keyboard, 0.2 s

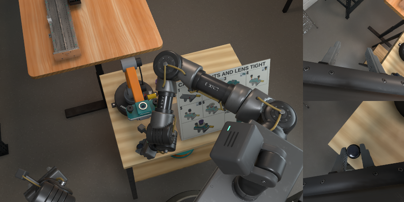R -45 1240 464, -50 85 19, 36 0 93, 30. L -340 951 253, -46 77 44, 69 0 73, 60. Base. Camera 1308, 0 87 48, 100 0 0

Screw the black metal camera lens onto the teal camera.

R> d11 r48 w2 x30
